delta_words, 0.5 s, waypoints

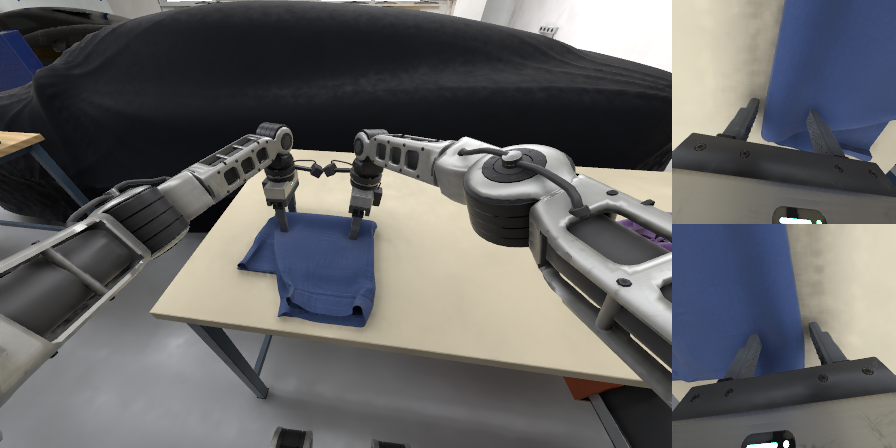R 48 416 442, -12 99 -8, 14 10 99, 66. L -126 416 468, 2 99 -11, -13 -10 -99, 65. Base. Head 6 43. Camera 623, 0 68 73, 100 0 0

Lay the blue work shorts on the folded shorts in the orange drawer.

R left 2 down 6 near 3 tipaway 0 close 7 L left 1 down 6 near 2 tipaway 0 close 6 B500500500
